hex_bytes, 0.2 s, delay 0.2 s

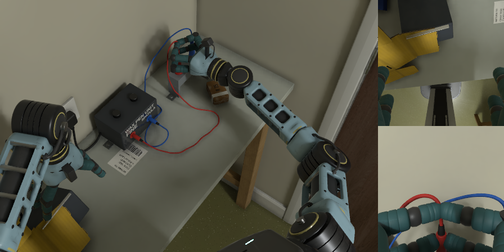R -43 918 916, -80 0 60, 60 0 80, 0, tips 19 -5 108, 19 5 108, -19 10 108, -19 -9 107. L -238 824 431, 0 100 0, 70 0 71, 112, tips 19 66 131, 19 -66 131, -19 -66 131, -19 66 131. Base. Camera 1093, 0 82 58, 100 0 0

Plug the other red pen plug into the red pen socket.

7D07FA807800800800FFF800800800800800800800800800800800800800800800800800800000800800800800800800800800800800800800800800800
